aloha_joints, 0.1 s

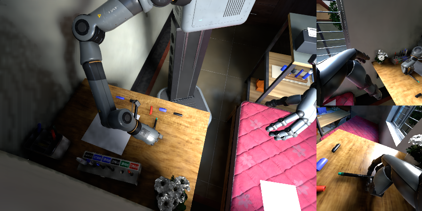R joints 0 72 -37 85 -63 44 116, 403 -331 5, -23 13 -96, 70 71 -8, 0, tips 17 35 107, 25 54 108, 6 44 70, -13 41 62. L joints 60 74 -80 106 -34 21 151, 522 45 265, -21 -60 -77, -83 52 -18, 96, tips 17 13 122, 29 -106 123, 6 -107 125, -18 -107 121. Torso joints 683. Base. Camera 686 -356 754, -50 10 -86, 21 98 -1
[1.049, 1.299, -1.395, 1.847, -0.587, 0.361, 2.637, 1.00, 0.017, 0.013, 0.122, 0.029, -0.106, 0.123, 0.006, -0.107, 0.125, -0.018, -0.107, 0.121, 0.007, 1.255, -0.642, 1.479, -1.098, 0.766, 2.019, 0.00, 0.017, 0.035, 0.107, 0.025, 0.054, 0.108, 0.006, 0.044, 0.070, -0.013, 0.041, 0.062, 0.683, 0.000, 0.000, 0.000]

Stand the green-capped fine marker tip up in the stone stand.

[1.049, 1.299, -1.395, 1.847, -0.587, 0.361, 2.637, 1.00, 0.017, 0.013, 0.122, 0.029, -0.106, 0.124, 0.006, -0.107, 0.125, -0.018, -0.107, 0.121, -0.016, 1.300, -0.615, 1.531, -1.083, 0.755, 2.033, 0.00, 0.018, 0.037, 0.107, 0.025, 0.053, 0.108, 0.006, 0.044, 0.068, -0.013, 0.041, 0.060, 0.683, 0.000, 0.000, 0.000]
